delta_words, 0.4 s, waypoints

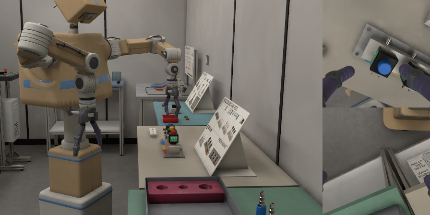R -259 409 1375, 0 100 0, 43 0 90, 126, tips 0 -74 146, 0 74 147. L 60 416 2019, 1 100 -1, 56 -1 -83, 59, tips 0 39 146, 0 -37 147. Base. Camera 1426, 0 19 98, 100 -1 0

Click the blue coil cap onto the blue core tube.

R right 0 tipaway 0 L right 26 up 17 away 69 tipaway 0 open 1t500500500i500499500 B500500500
